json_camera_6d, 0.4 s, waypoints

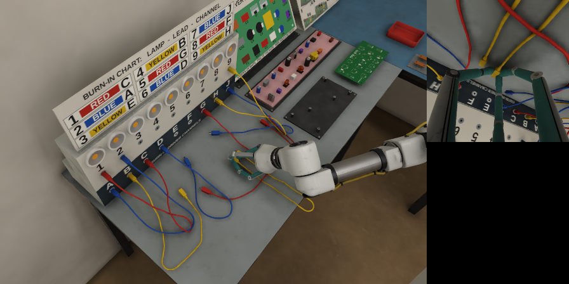R 69 61 1106, -54 8 84, -62 63 -46, 6, tips 0 -15 198, 5 5 196, -4 5 197. Base. Camera 957, 1 -58 -82
{"arm": {"position": [0.069, 0.061, 1.106], "rotation": [0.569, 0.769, 0.292, -0.624, 0.635, -0.456], "gripper": 0.006, "thumb": [0.000, -0.015, 0.198], "index": [0.005, 0.005, 0.196], "middle": [-0.004, 0.005, 0.197]}, "base": [0.000, 0.000, 0.000]}

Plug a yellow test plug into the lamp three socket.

{"arm": {"position": [0.047, 0.024, 1.038], "rotation": [0.576, 0.771, 0.271, -0.631, 0.630, -0.452], "gripper": 0.005, "thumb": [0.000, 0.006, 0.191], "index": [-0.006, -0.008, 0.190], "middle": [0.007, -0.008, 0.190]}, "base": [0.000, 0.000, 0.000]}
